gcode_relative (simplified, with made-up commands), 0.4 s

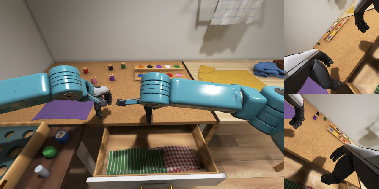R 528 -32 888, 0 0 -100, 98 -18 0, 60, tips 15 9 125, 21 84 125, 4 84 126. L 553 152 887, 0 0 -100, -98 18 0, 60, tips 15 -9 124, 21 -85 125, 4 -84 125. Base. Head 0 40. Camera 202 0 1259, 76 0 -64, 0 -100 0

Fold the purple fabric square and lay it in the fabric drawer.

T1 G91 G1 X55.8 Y20.5 Z-0.2 A-0.2 B0.0 C-5.2 S60.0
T2 G91 G1 X76.3 Y15.6 Z-0.3 A0.1 B0.2 C-5.7 S60.6
